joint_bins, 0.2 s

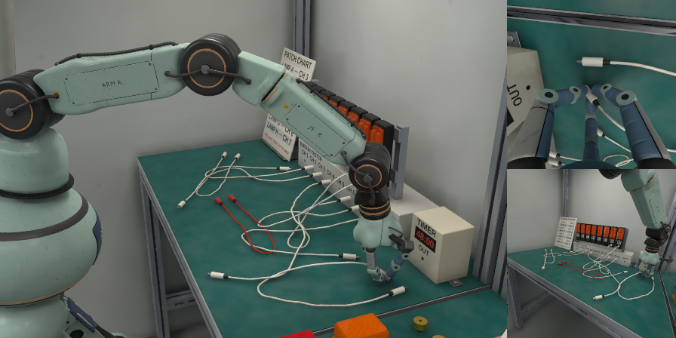R joints 28 65 57 13 42 168, 603 -317 23, 19 0 -98, -90 41 -18, 10, tips 0 -15 145, 9 3 146, -13 7 146. Torso joints 280. Base. Camera 23 -1136 681, 32 86 -40, 94 -35 -2

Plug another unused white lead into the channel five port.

128 126 130 128 128 128 0 128 129 128 125 127 126 131 127 126 128 128 128 128
